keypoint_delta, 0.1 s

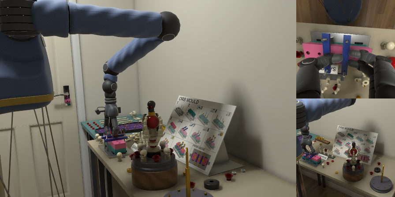R -206 437 1591, 0 100 -4, -39 4 92, 13, tips 0 -19 158, 15 17 160, -15 17 160. Base. Camera 505, -1 15 99, 100 5 0

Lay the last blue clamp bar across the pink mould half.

R501502499501500496497500505t500497500i500504500m500504500
